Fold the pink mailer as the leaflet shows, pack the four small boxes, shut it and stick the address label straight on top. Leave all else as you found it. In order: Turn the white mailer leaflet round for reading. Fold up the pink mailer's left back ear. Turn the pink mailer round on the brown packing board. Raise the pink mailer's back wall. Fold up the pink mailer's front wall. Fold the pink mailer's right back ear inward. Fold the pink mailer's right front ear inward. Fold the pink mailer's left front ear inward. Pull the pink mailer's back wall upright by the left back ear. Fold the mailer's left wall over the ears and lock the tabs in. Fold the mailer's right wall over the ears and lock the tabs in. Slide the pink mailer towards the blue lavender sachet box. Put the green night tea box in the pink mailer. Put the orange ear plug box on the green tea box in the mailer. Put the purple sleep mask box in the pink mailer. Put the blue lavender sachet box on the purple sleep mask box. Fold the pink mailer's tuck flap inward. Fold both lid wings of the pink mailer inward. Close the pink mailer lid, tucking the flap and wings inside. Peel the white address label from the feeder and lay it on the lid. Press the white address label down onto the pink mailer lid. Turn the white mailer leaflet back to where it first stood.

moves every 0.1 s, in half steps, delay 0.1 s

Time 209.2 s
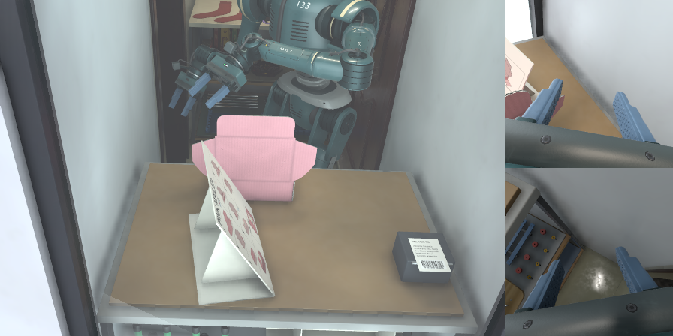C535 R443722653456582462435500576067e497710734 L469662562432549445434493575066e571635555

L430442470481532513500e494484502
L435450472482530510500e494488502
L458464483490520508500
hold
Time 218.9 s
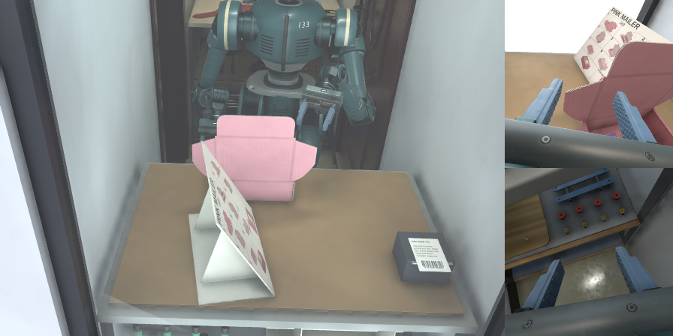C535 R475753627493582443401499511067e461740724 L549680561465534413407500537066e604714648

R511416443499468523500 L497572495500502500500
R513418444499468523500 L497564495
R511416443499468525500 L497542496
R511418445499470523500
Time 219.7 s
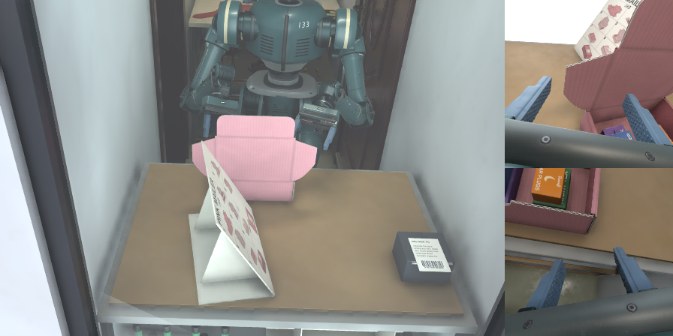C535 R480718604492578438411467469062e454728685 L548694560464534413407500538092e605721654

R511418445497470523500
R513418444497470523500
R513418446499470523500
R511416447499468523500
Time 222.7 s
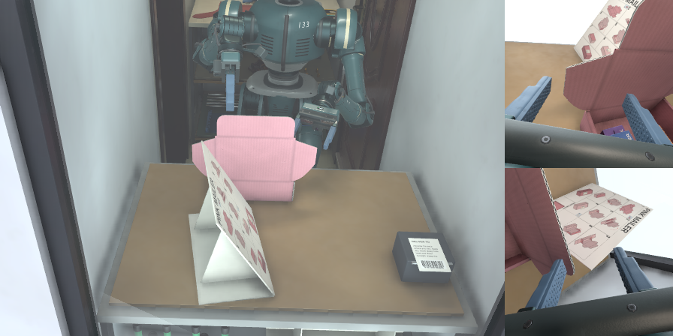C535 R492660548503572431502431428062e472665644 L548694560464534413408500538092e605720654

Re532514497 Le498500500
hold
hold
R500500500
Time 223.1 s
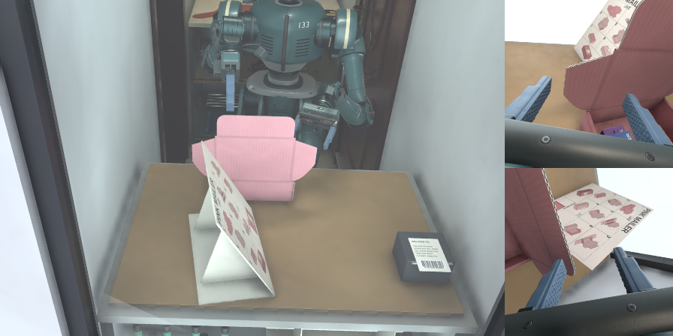C535 R492660548503572431502431428062e478667643 L548694560464534413408500538092e605721654

hold
hold
R507526494500502502500
R512552489
R510568490e507550505
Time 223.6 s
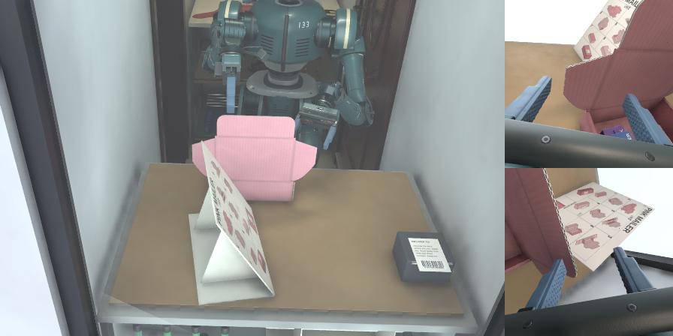C535 R493664547501572431502431428062e478668643 L548694560464534413408500538092e605721654

R503564493498500500500e503554505
R501564496
R499560496498500500493
R498538500485500499500
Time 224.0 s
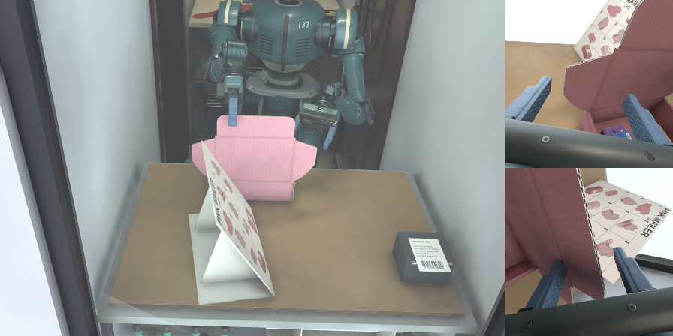C535 R494677546501572430502430428062e479679644 L548694560464534413408500538092e605721654

R499514506471500500489
R500504510465500499500
R500510508465500499491
R499514504465500499491
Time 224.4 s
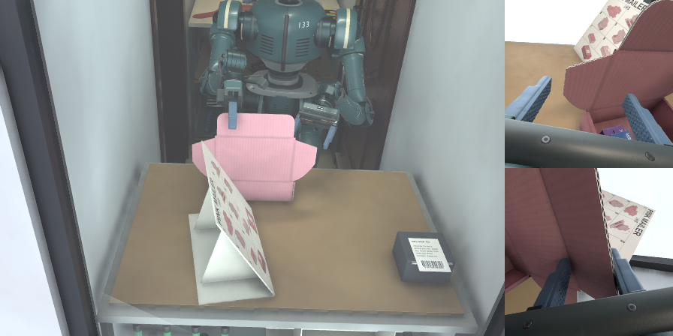C535 R494679548502556417501417444046e476693648 L548694560464534413408500538092e605721654

R499520504465500499490
R498522502465500499490
R500524502465500501490
R500520502465500501493
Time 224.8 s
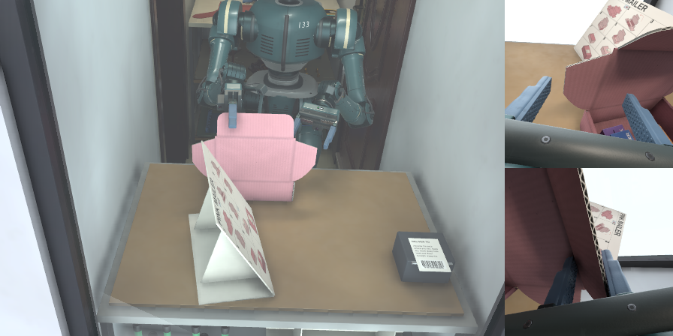C535 R494680549502533405501405467033e473707656 L548694560464534413408500538092e605721654

R500518502465500499486
R500516500463500499500
R500514498463500499492
R500516498463500499500e526540537
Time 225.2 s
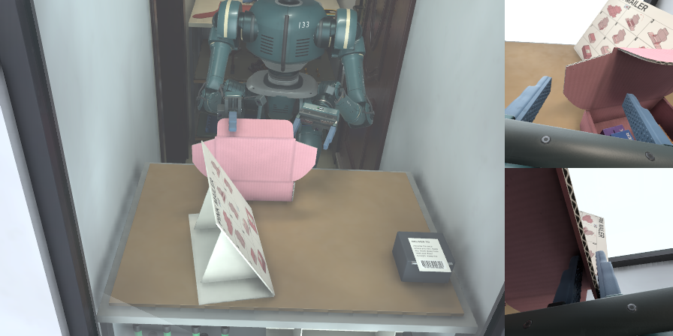C535 R494682550502507400500400493015e472717664 L548694560464534413408500538092e605721654

R500514498463500499497e537536533
R500512498463500499500
R499510496463500499500
R501508496463500499500
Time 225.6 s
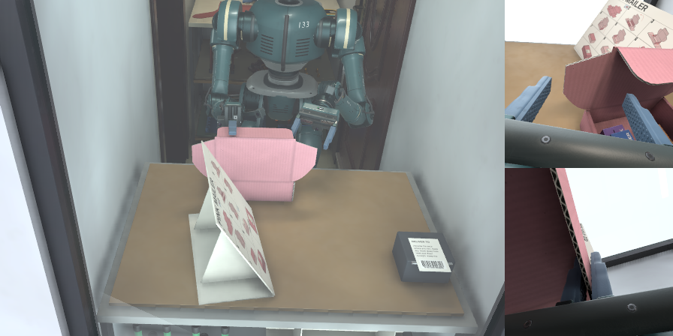C535 R494684550502481402500402519008e478725670 L548694560464534413408500538092e605721654

R501508496469500498540
R501508496496500499540
R501506496522500499539
R497500496537500501500
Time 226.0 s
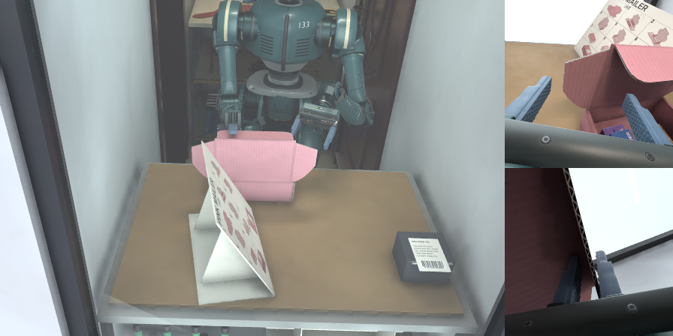C535 R494684550502469405499405531024e489726673 L548694560464534413408500538092e605721654

R498502498541500502500
R500502498541500502500
R500500498541500500500
R500498500541500500500
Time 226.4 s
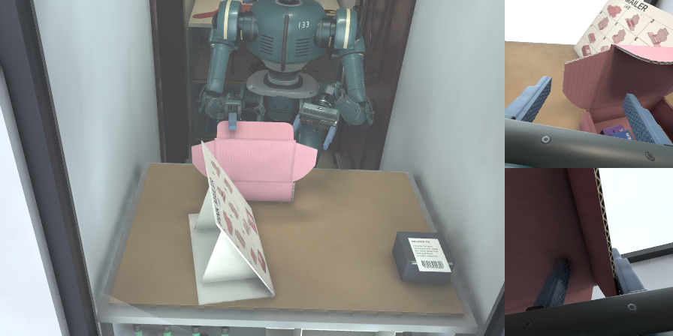C535 R494684550502498400500400502050e472722668 L548694560464534413408500538092e605721654

R500498502541500502500e489458466
R501498504541500502500
R499498504541500502500
R495498505541500500500
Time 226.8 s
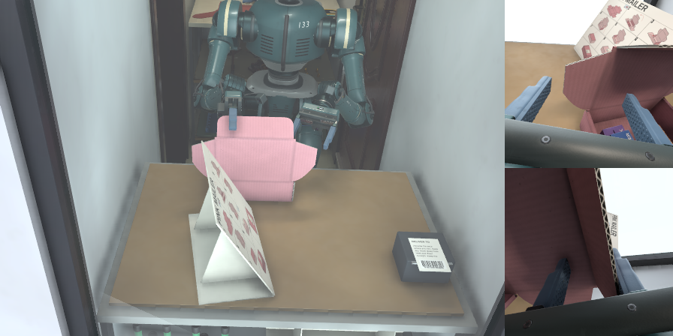C535 R494684550502527404501404473050e469713661 L548694560464534413408500538092e605721654

R487496505537500501500
R449492509525500501500
R413492514510502498540
R415500513503504485540
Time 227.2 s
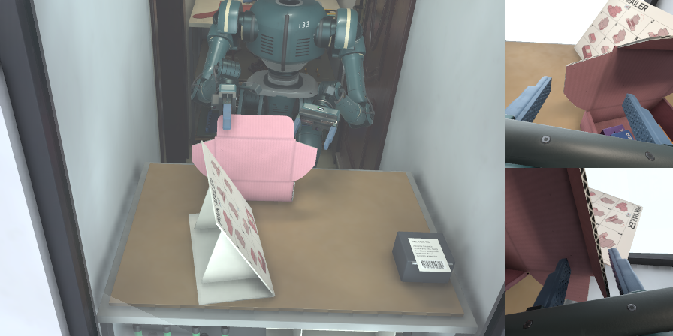C535 R487683552502547412501412453050e467704655 L548694560464534413407500538092e605721654

R447506511503506473540
R477510507505508464534
R491514504506508462500
R496514503506508462500e519514502
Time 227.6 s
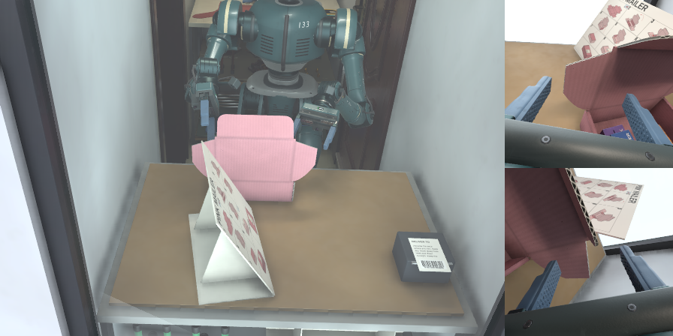C535 R477684554508548413482415451081e461706658 L548694560464534413408500538092e605721654

R497514505506508462500
R499514504506508462500
R496512503506508460500
R496514503506508460500
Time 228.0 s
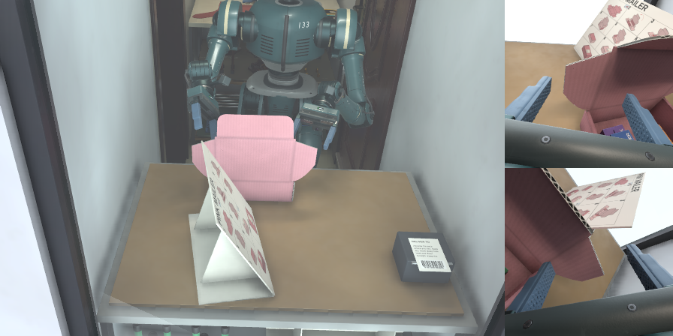C535 R476687555516549415456426449093e465708658 L548694560464534413408500538092e605721654

R497512505506508462500
R499512504506508462500
R497512505506508462500
R496512503506508462500
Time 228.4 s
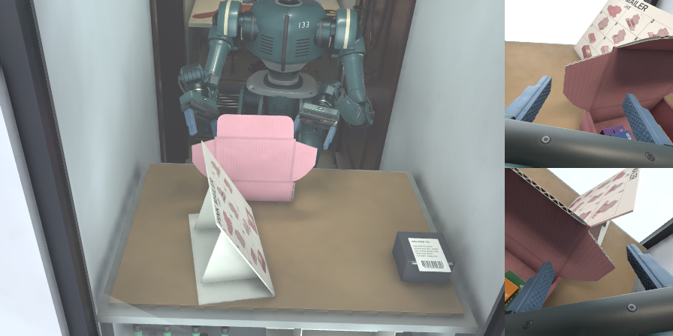C535 R476690555525547416434444449093e467711659 L548694560464534413408500538092e605721654

R496512503506508462500
R497510505504510462500
R497512505506510462500
R496512503506508462500e523510503
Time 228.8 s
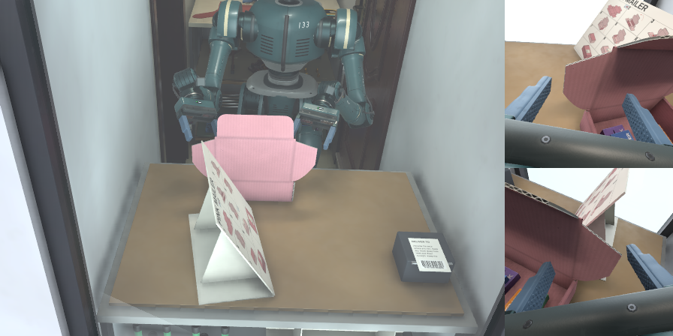C535 R475692556532543416419467452093e470713661 L548694560464534413408500538092e605721654

R496510503506508462500
R497510505506508462500
R495510503505508464500
R498508502503504477500
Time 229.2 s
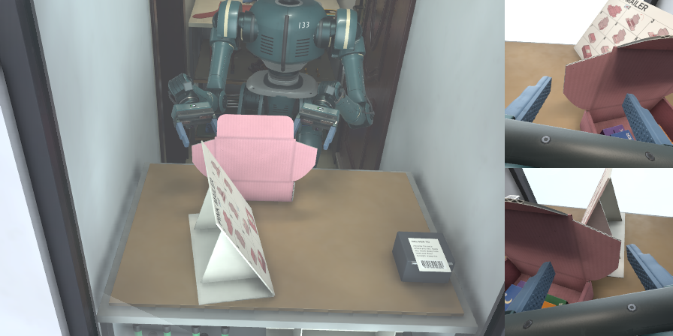C535 R474694557539537416410493456093e474715661 L548694560464534413408500538092e605721654

R500504500
hold
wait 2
R500498500
hold
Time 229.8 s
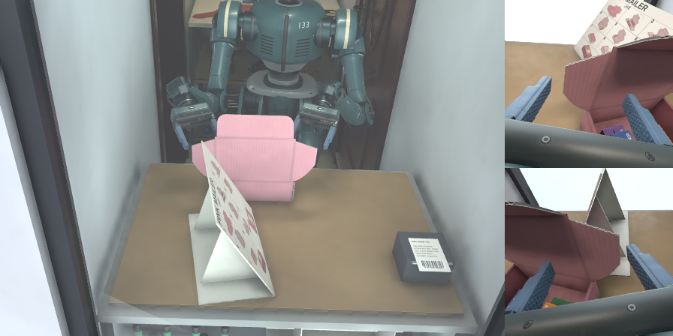C535 R474695557540535415410500457093e476716662 L548694560464534413408500538092e605721654

hold
hold
R505506466502486500497 L491510465504516499500
R512510438504470499484 L480520433506532499485
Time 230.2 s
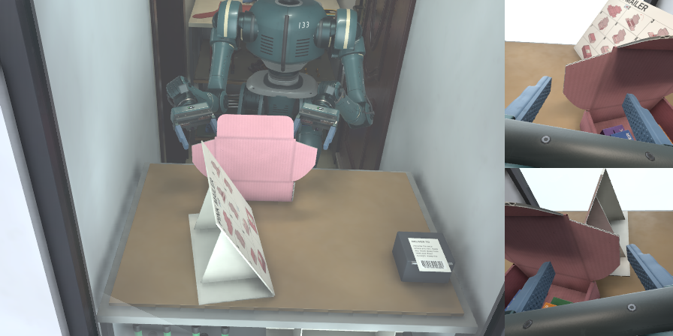C535 R474695557541535416410500456093e475716662 L547694560463534413408500539092e605721654

R523514434504462499500 L471524426504540501500
R531514455502466500489 L464520446502536502483
R525508481502490500500 L475508477500512500500
R508504500500518500500 L490502500500484500500
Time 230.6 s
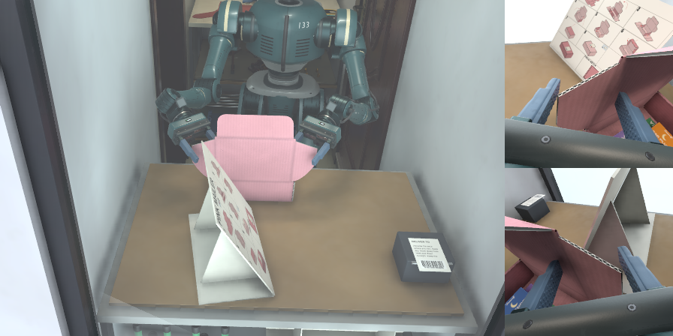C535 R479697545560537429423501436072e469701653 L541698546444537426420498560071e607712646

R500502510500532500500 L499500513500468500500
R498500511500534502497 L504498509500466500497
R498500509500534502500 L504500509500466498500
R502500510500534500500 L500500510500466498500
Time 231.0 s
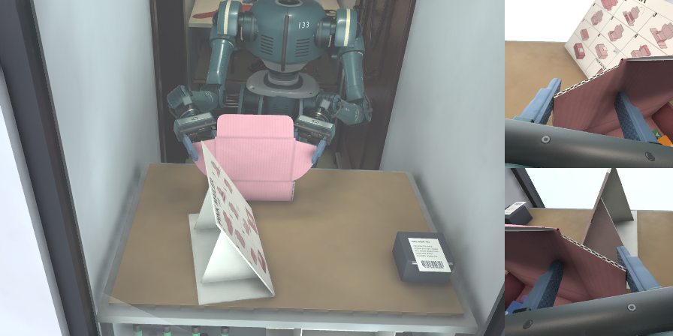C535 R479698547542538418411501454070e474708656 L542698548460537416409499542069e601715648

R502500510498534500500e545530519 L498500511500466500500
R504500509498534500495 L498500511500466500495
R504500509500534500500 L496500511500466500500
R508500511500530500491 L492500512500468500491
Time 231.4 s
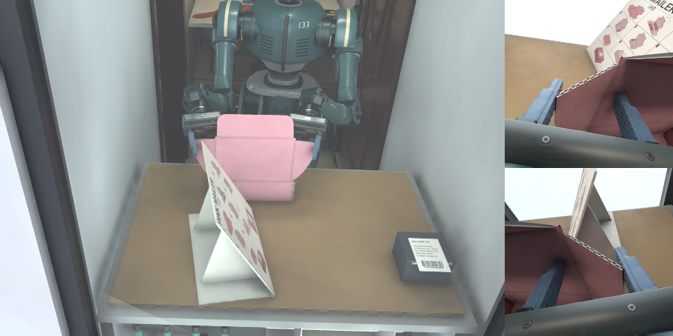C535 R478697549521537409402500478065e482715661 L542698550483537409402500518065e593717650

R511500516500522502500 L488500519500478500500
R519502523500514500491e520518518 L481500524500488500491
R525500523e502518518 L476500523500494500500
R528502519502502500500e491516514 L471502518
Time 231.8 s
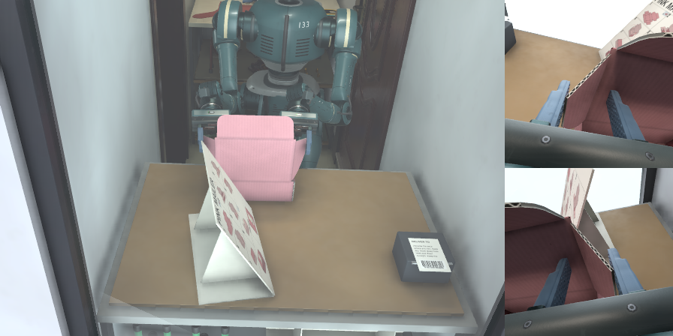C535 R480697553507537407400500492048e489718664 L540698554496536407400500504048e585718652

R531502514e500512510 L466502513500498500500
R537502511e512508508 L463502510
R536500505500500500500e513502505 L464500503
R530500498e504500501 L471500498
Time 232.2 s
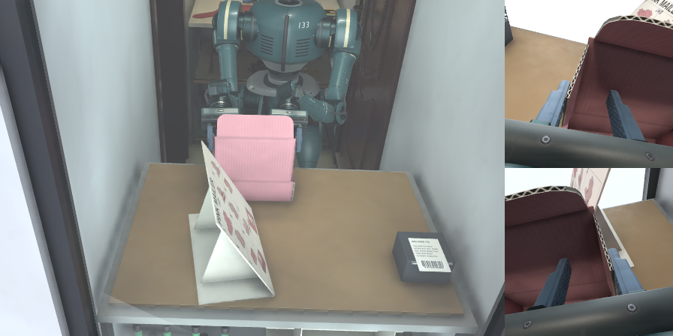C535 R487697556507537408400500493048e489721667 L533698557497536407400500503048e580718653

R527500492e497498496 L474500493
R526500488e495496495 L473500489
R522500487 L477500486
R518502486 L483500487
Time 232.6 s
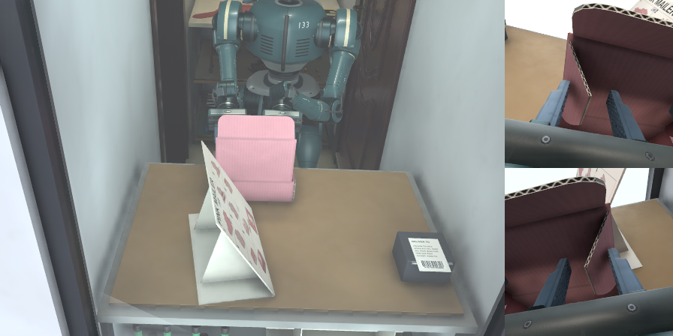C535 R491697554506537407400500494049e489721666 L528698555498536407400500502048e576716652

L490500492
R504500497 L498500498
R488500509 L510500510
R475500517 L524500519
